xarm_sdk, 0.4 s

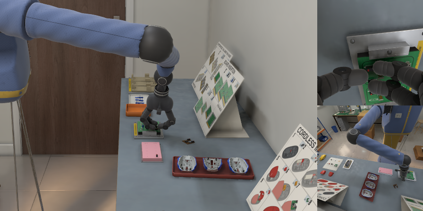R 695 65 814, -3 34 -94, -96 24 12, 3, tips 0 -15 159, 15 13 161, -15 8 159. Base. Camera 327 -2058 1554, 17 94 -29, 99 -17 2
arm.set_servo_cartesian([694.7, 65.3, 814.0, 173.0, 19.0, -106.3])
arm.set_gripper_position(15)
arm.move_thumb(0.0, -14.6, 158.7)
arm.move_index(15.2, 13.2, 160.6)
arm.move_middle(-15.2, 8.0, 159.0)
base.move(0.0, 0.0, 0.0)

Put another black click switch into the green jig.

arm.set_servo_cartesian([696.1, 65.7, 818.1, 173.3, 18.7, -106.7])
arm.set_gripper_position(62)
arm.move_thumb(0.0, -19.2, 158.6)
arm.move_index(15.2, 18.3, 160.8)
arm.move_middle(-15.2, 13.2, 159.1)
base.move(-0.1, 0.0, 0.0)
